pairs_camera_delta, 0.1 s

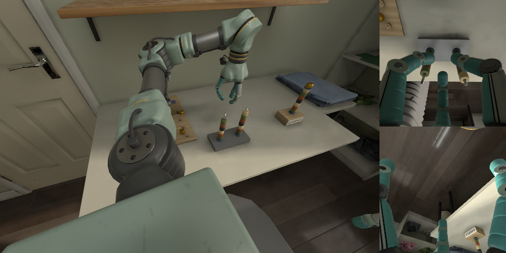R 407 188 266, 0 70 72, -38 -66 64, 142, tips 0 -82 147, 71 41 147, -71 41 147. L 160 -119 593, 1 70 72, 66 -54 52, 29, tips 0 23 146, 20 -11 147, -19 -11 146. Base. Head 67 46. Camera 551, 0 -69 -72

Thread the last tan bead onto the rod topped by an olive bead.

R: position x=+0 y=+0 z=+0 | L: position x=-58 y=+2 z=+53 rotation rx=-0.1 ry=+2.4 rz=+2.5 grip=+1 thumb thumb_x=+0 thumb_y=+0 thumb_z=+0 index index_x=+0 index_y=+0 index_z=+0 middle middle_x=+0 middle_y=+0 middle_z=+0 | head pan=-0.1 tilt=+0.0
